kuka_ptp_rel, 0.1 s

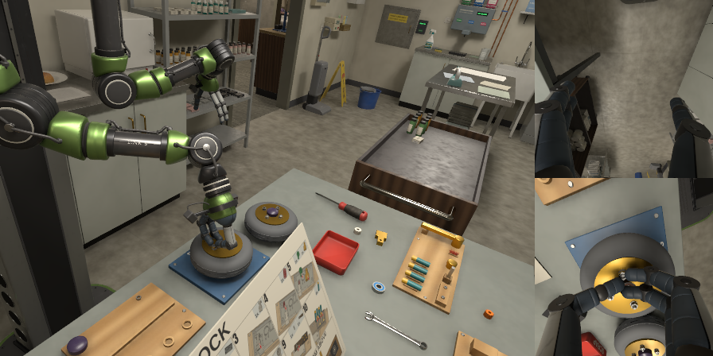R joints -39 21 65 -36 -67 -113, 536 76 79, -2 -1 -100, -95 32 2, 0, tips 0 -8 129, 12 10 131, -12 4 128. L joints 63 -8 118 -43 -111 -86, 167 550 193, 4 13 -99, -98 17 -1, 126, tips 0 75 145, 12 -74 147, -12 -74 147. Torso joints 845. Base. Camera 879 -457 648, -35 79 -50, 88 46 12

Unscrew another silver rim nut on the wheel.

R: PTP_REL {A1 1.24, A2 -1.24, A3 1.72, A4 7.52, A5 3.82, A6 -13.54}
